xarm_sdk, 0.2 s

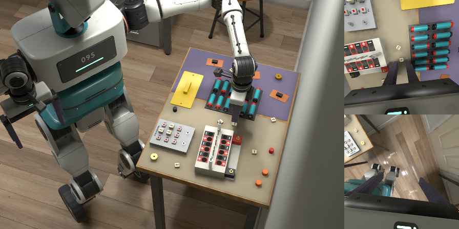R 259 -240 293, 0 0 -100, 0 -100 0, 128. L 445 393 60, 0 0 -100, -60 80 -1, 27. Base. Camera 1114 -363 1384, -49 35 -80, 59 80 -2
right.set_servo_cartesian([259.2, -239.7, 293.1, -180.0, 0.0, 0.0])
right.set_gripper_position(850)
left.set_servo_cartesian([445.5, 393.5, 60.0, -179.7, 0.1, -143.5])
left.set_gripper_position(179)
base.move(0.0, 0.0, 0.0)

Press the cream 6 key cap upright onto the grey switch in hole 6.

left.set_servo_cartesian([445.8, 392.5, 33.0, -179.7, 0.1, -143.5])
